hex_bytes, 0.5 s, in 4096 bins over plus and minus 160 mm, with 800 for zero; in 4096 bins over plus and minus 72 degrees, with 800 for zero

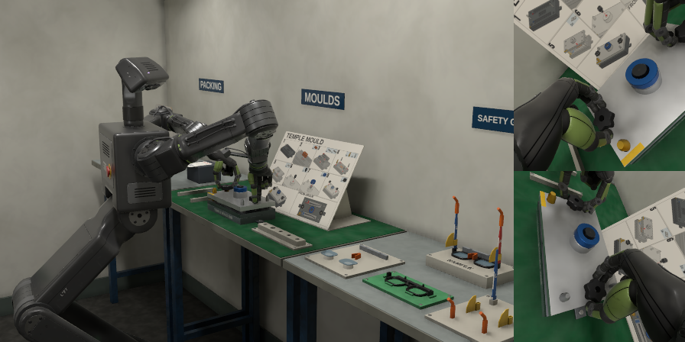R -7 519 2051, 0 100 -1, 11 1 99, 37, tips 15 20 124, 24 72 126, 7 72 125, -10 40 66, -21 39 60. L -115 513 2220, -1 100 0, -96 -1 -29, 36, tips 15 -21 125, 24 -72 126, 7 -72 126, -10 -40 66, -21 -39 59. Base. Camera 600, 0 20 98, 100 1 0

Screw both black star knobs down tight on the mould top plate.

8017FA7FE800800800D528249577867ED7647CF7F37787C48038037C580C8007D78068037FF800800800D508236BB7917E68B97CD7F48AA7C18018017DE7FC8007E6800800800
